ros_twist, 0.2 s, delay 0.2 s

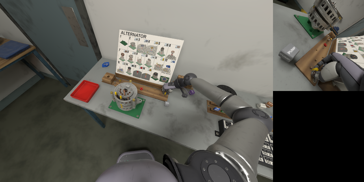R 503 -255 22, 0 0 -100, 44 90 0, 1, tips 13 29 104, 13 49 105, 6 37 62, -9 34 55. Base. Head -6 54. Camera 123 -10 614, 58 -6 -81, -10 -100 0

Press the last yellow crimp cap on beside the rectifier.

twist: {linear: {x: 0.000, y: 0.000, z: 0.000}, angular: {x: 0.00, y: 0.00, z: 0.00}}
gripper: {position: 0.000}
thumb: {thumb_x: 0.000, thumb_y: -0.004, thumb_z: 0.005}
index: {index_x: -0.005, index_y: -0.001, index_z: 0.004}
middle: {middle_x: 0.000, middle_y: 0.000, middle_z: -0.006}
ring: {ring_x: 0.000, ring_y: 0.000, ring_z: -0.005}
cmd_vel: {linear: {x: 0.000, y: 0.000}, angular: {z: 0.00}}
head: {pan: 0.00, tilt: 0.00}
